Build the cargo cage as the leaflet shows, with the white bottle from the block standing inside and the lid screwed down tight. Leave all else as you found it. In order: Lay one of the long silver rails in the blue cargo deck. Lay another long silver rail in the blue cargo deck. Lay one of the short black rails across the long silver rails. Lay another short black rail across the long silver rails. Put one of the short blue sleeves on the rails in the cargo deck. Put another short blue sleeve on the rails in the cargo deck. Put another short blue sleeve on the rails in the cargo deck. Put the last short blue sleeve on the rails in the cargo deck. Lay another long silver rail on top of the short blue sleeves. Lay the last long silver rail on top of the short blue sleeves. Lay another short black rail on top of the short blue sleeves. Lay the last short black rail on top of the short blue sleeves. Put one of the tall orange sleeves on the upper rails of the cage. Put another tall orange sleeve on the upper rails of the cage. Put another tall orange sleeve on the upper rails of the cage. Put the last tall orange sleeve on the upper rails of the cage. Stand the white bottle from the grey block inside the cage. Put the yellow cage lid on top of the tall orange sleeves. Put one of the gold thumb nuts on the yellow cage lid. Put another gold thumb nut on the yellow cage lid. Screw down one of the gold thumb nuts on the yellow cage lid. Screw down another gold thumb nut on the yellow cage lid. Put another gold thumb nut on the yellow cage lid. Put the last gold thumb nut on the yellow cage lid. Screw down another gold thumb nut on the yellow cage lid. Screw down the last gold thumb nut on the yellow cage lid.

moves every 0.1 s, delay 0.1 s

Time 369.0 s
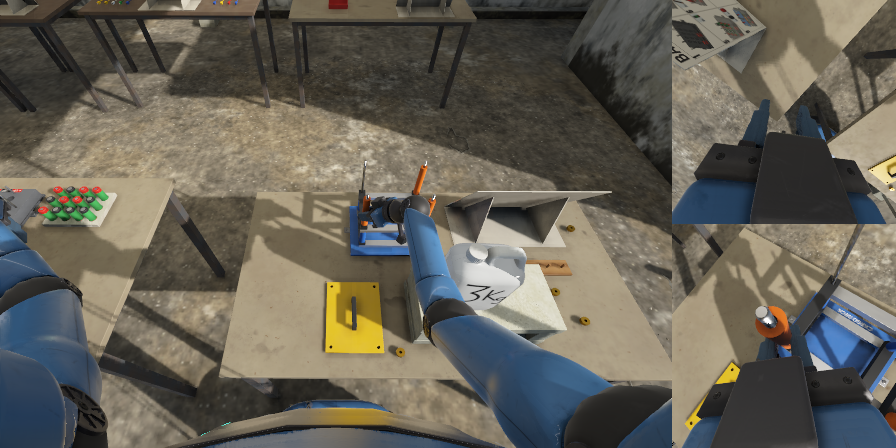C555 R524697401451572549571500570021e554640294 L318645342481598505588515545040e388614292 E500554

R500503500
R500501500
hold
hold
R500500500500500500517
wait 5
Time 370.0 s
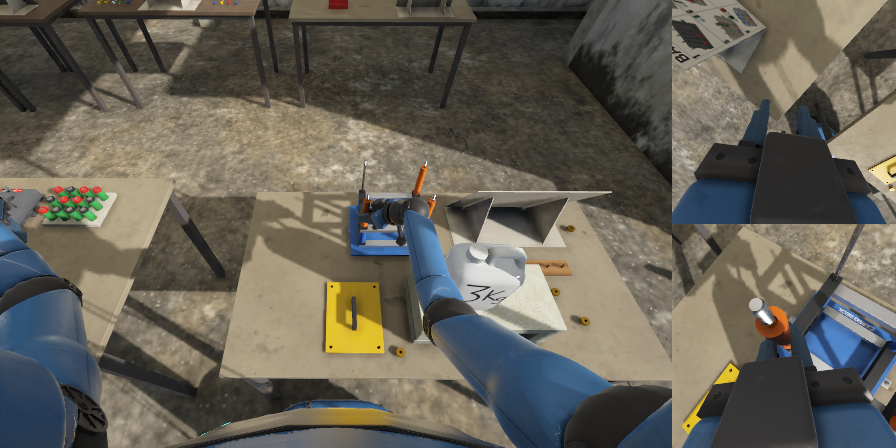C555 R524699401451572549571500570021e554640294 L318645342481598505588515545040e388614292 E500554

hold
hold
hold
hold
R502495497
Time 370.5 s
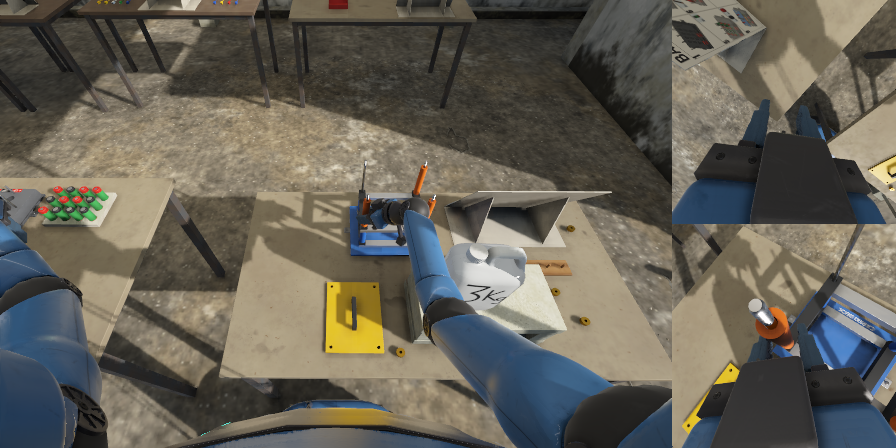C555 R524699401451572549571500570038e554640294 L318645342481598505588515545040e388614292 E500554

R506487493
R511478490499500499500
R514468489
R519463489497498497500
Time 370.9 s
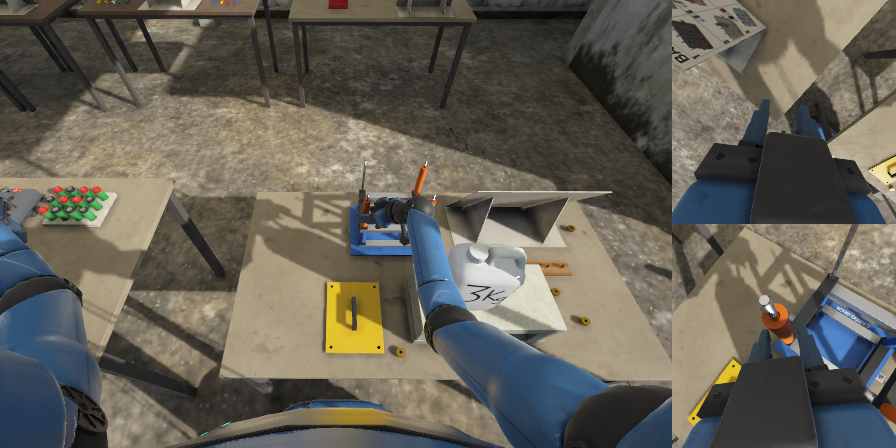C555 R527693399452573549571500570038e555642290 L318645342481598505588515545040e388614292 E500554

R526461491494495494500
R529458497494495494500
R526456503496497498500
R526455507500501502500
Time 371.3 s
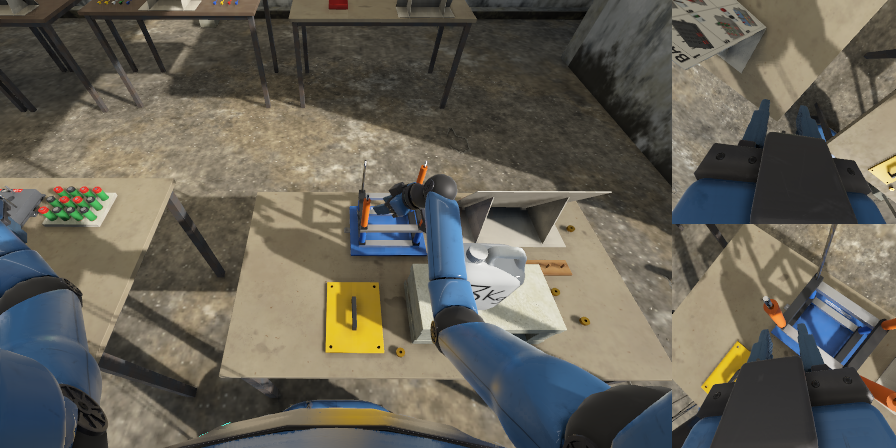C555 R537676395455579542568500573038e558641292 L318645342481598505588515545040e388614292 E500554

R529455507503505505500
R535460504504507504500
R543467502504508500500
R545477503505507497500
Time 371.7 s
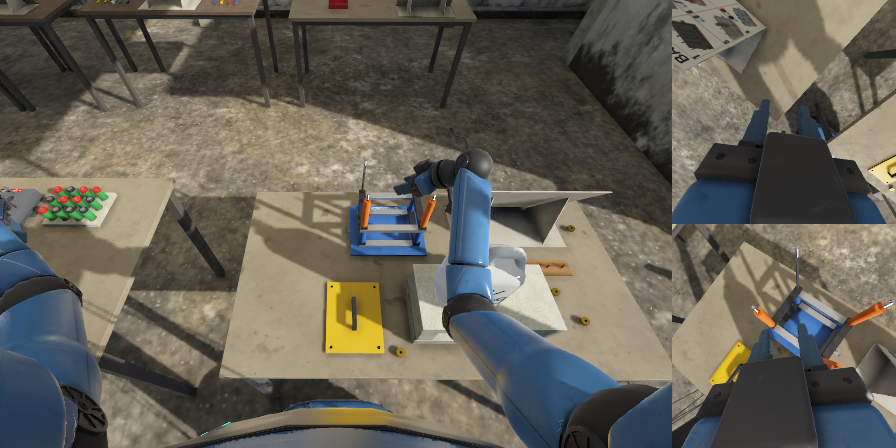C555 R550657398454575547572501569038e564638295 L318645342481598505588515545040e388614292 E500554

R543486507506506496500
R538493507504505497500
R531498504502503499500
R520499501501502500500
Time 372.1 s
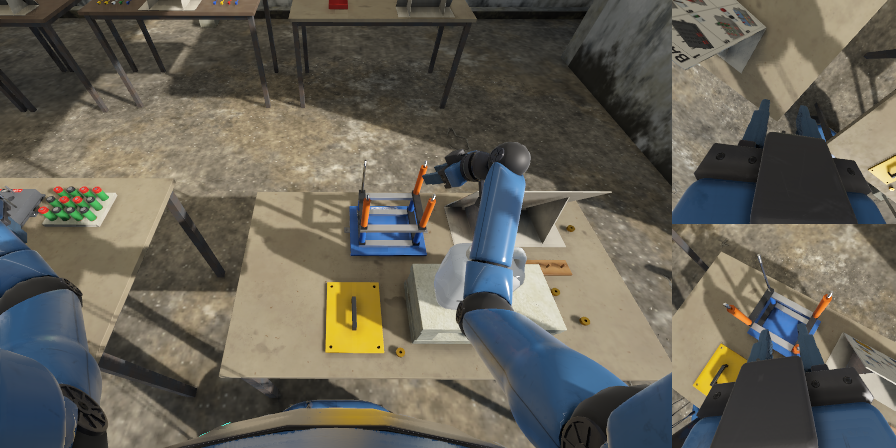C555 R569650400462574556578493562038e570637296 L318645342481598505588515545040e388614292 E500554

R509499500500501500500
hold
hold
hold
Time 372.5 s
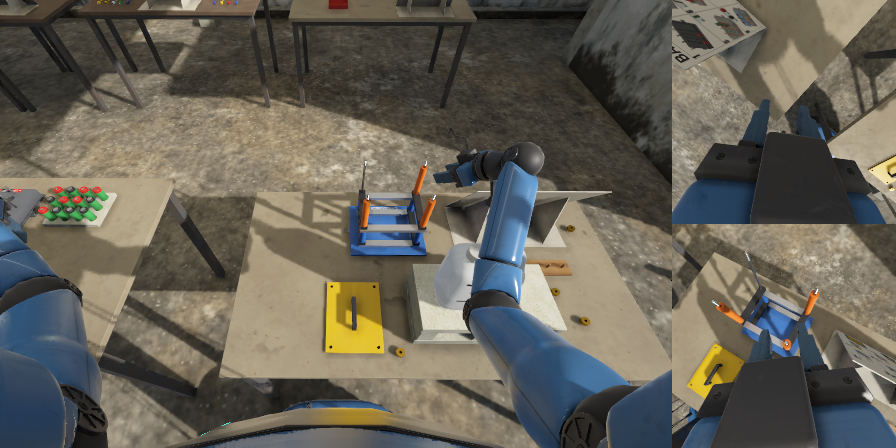C555 R574650400463573557579493561038e572636296 L318645342481598505588515545040e388614292 E500554

hold
hold
B503498494
R500500499 B509495482
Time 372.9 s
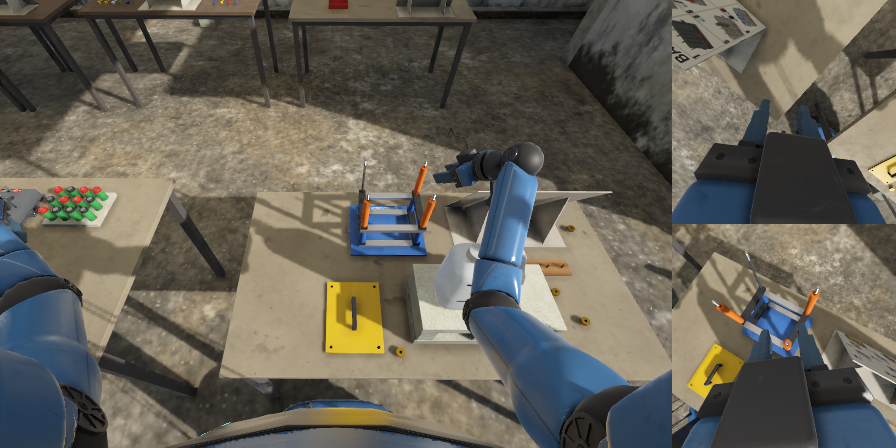C555 R574650400463573557579493561038e572636296 L318645342481598505588515545040e388614292 E500554

B515490469
B520487459
B524483450
B527481443
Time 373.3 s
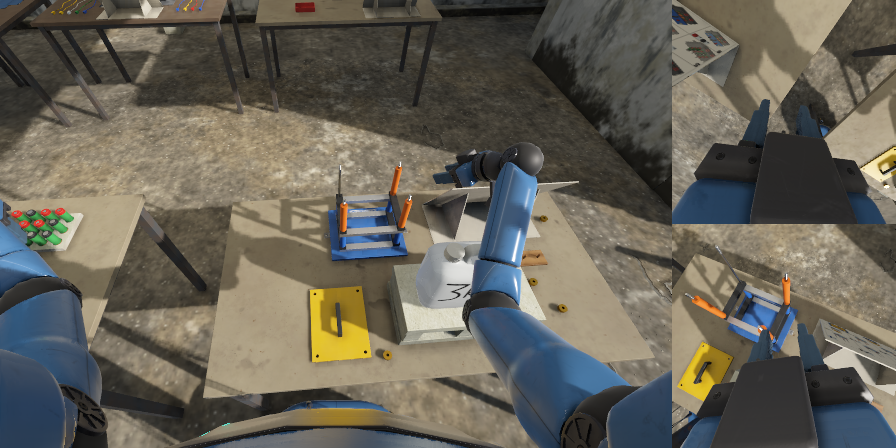C555 R574650400463573557579492561038e571637297 L318645342481598505588515545040e387614289 E500554

B528480439
B529480437
B528480438
B527481442
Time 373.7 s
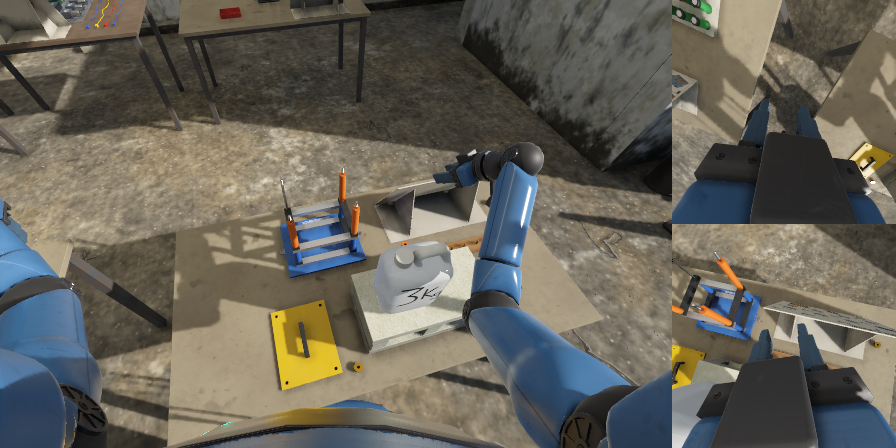C555 R574650400463573557579493561038e570636296 L318645342481598505588515545040e385614287 E500554

B524483449
B520486458
B515490468
B509494480
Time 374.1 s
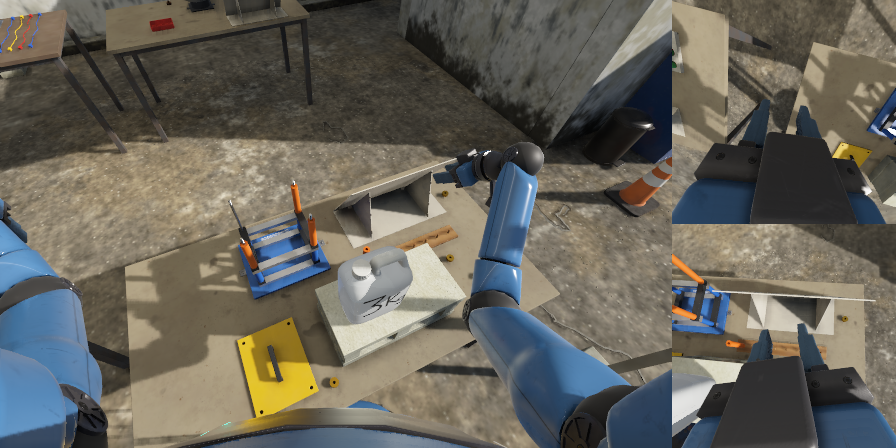C555 R574651400463573557579493561038e570636295 L317645341480598505588515545040e386614289 E500554

hold
hold
hold
hold
